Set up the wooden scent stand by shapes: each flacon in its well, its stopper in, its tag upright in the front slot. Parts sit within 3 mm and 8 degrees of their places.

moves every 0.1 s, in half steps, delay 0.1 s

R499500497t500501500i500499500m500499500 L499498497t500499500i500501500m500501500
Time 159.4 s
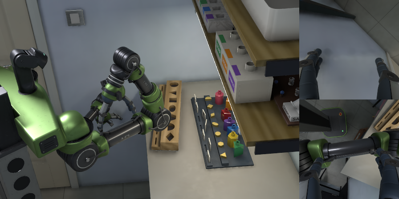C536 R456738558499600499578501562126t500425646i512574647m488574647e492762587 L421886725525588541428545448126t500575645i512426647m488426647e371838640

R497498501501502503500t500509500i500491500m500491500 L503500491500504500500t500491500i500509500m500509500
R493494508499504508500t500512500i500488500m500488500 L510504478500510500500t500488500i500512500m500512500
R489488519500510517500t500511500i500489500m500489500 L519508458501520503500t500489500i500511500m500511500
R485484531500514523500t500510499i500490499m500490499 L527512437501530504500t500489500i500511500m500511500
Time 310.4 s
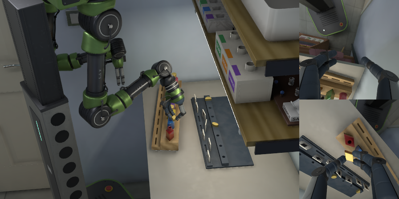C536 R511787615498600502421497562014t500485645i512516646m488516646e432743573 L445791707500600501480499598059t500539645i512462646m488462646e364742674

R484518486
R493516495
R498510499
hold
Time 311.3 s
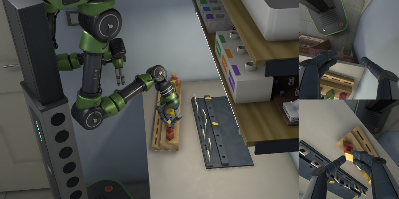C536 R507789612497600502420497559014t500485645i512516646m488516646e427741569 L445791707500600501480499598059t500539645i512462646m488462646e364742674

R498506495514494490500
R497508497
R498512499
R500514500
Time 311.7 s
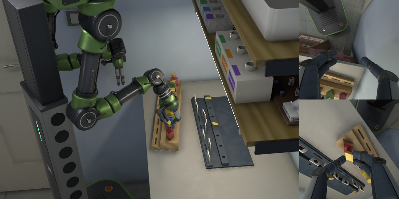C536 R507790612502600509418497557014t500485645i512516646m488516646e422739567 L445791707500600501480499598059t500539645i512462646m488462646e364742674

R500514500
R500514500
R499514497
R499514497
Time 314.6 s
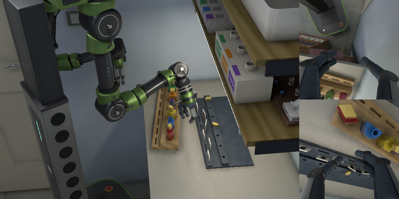C536 R529795622502600505453497588029t500477645i512523646m488522646e449745586 L445791707500600501480499598059t500539645i512462646m488462646e364742674

R560522528499546504500
R562522529499548504500
R562522529499548502500
R564522529497546501500
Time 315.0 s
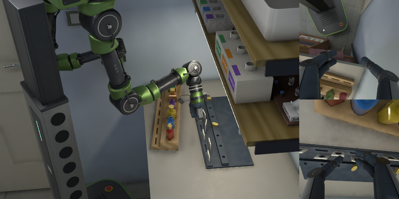C536 R540799627502600503478497598029t500477645i512523646m488522646e463744596 L445791707500600501480499598059t500539645i512462646m488462646e364742674

R565524532497546501500
R568526531497544503500
R567530533499542502500
R560532528499536502500
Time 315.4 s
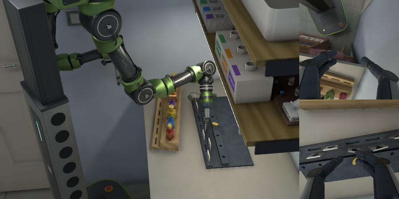C536 R551803632501600501506499600029t500477645i512523646m488522646e479738605 L445791707500600501480499598059t500539645i512462646m488462646e364742674

R549532524499528502500
R531530513499520502500
R516524508500512500500
R506516502
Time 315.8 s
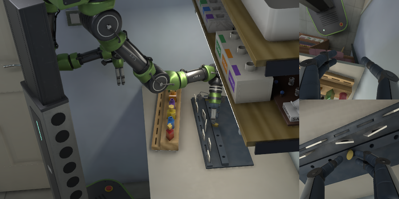C536 R561809637500600500524500597029t500477645i512523646m488522646e493730612 L445791707500600501480499598059t500539645i512462646m488462646e364742674

hold
hold
hold
R498510499500498500500
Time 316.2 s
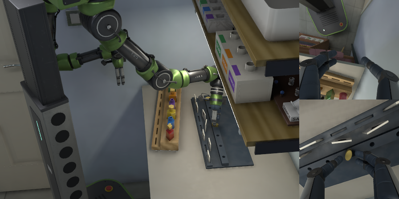C536 R561811637500600500526500596029t500477645i512523646m488522646e495728613 L445791707500600501480499598059t500539645i512462646m488462646e364742674

R496520499500496500500
R496524499
R498522499
hold
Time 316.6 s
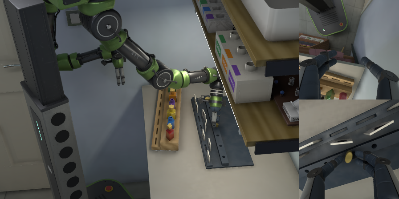C536 R561815637500600500525500597029t500477645i512523646m488522646e496728614 L445791707500600501480499598059t500539645i512462646m488462646e364742674

R498506499
hold
hold
Rt500503500i500497500m500496500
Rt500504500i500496500
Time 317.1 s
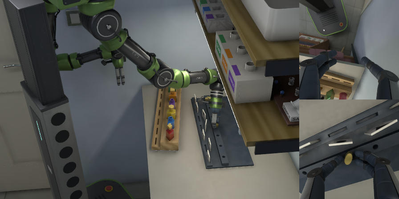C536 R561816637500600500525500597029t500477645i512523646m488522646e497727614 L445791707500600501480499598059t500539645i512462646m488462646e364742674

Rm500495500
Rt500504500i500496500m500495500
Rt500504500i500496500m500495500
Rt500504500i500496500m500495500
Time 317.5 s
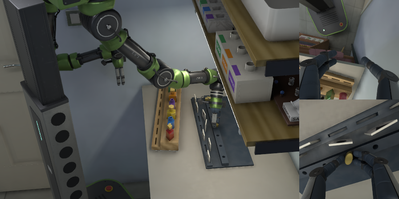C536 R561816637500600500525500597019t500481645i512518646m488517646e497727614 L445791707500600501480499598059t500539645i512462646m488462646e364742674

Rt500499500i500496500m500495500
Ri500499500m500495500
Rt500501500m500499500
Rt500507498i500497499m500498499
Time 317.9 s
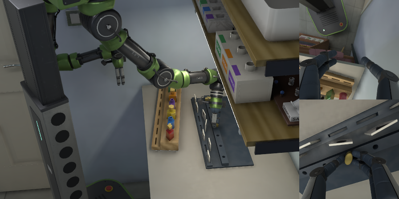C536 R561816637500600500525500597016t500481645i512516646m488512647e497727614 L445791707500600501480499598059t500539645i512462646m488462646e364742674

Rt500512496i500493498m500495498
Rt500512496i500492497m500493497
Ri500492497m500492496
Ri500491497m500491496
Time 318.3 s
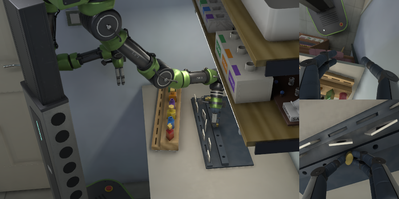C536 R561816637500600500525500597013t500484645i512515646m488513647e497727614 L445791707500600501480499598059t500539645i512462646m488462646e364742674

hold
Rt500510496
Rt500511496
hold
Ri500491497
R498490499
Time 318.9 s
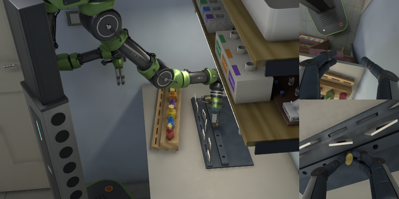C536 R561816637500600500525500597012t500484645i512515646m488512646e497727614 L445791707500600501480499598059t500539645i512462646m488462646e364742674

R498474499
R495458502500494500500
R487448506500484500500
R475446510500472500500
